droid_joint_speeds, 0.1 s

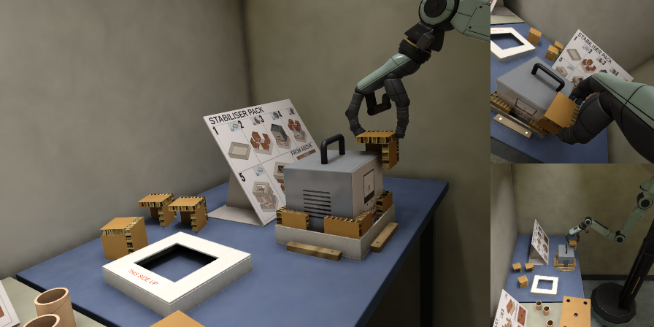R joints -5 9 105 10 -78 -14, 612 100 212, 0 0 -100, 94 35 0, 67, tips 19 12 149, 30 98 150, 8 98 150, -13 49 73. Torso joints 839. Base. Camera 58 786 354, 83 -51 -22, -54 -84 -10

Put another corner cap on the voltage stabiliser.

[0.00, -0.02, -0.07, 0.02, 0.12, 0.00, 0.55, 0.000, 0.000, 0.000, 0.000, 0.000, 0.000, 0.000, 0.000, 0.000, 0.000, 0.000, 0.000, -0.001, 0.000, 0.000, 0.00]
